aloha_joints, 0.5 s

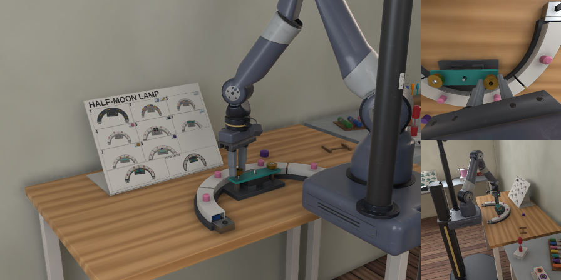R joints -34 38 106 0 35 -162, 368 211 77, 0 0 -100, -28 96 0, 31. Torso joints 580. Base. Camera -697 984 612, 80 -51 -32, -55 -84 -1
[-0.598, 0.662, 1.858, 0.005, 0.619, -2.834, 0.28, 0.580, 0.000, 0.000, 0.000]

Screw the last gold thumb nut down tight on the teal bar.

[-0.598, 0.677, 1.859, 0.005, 0.603, -2.834, 0.19, 0.581, 0.000, 0.000, 0.000]
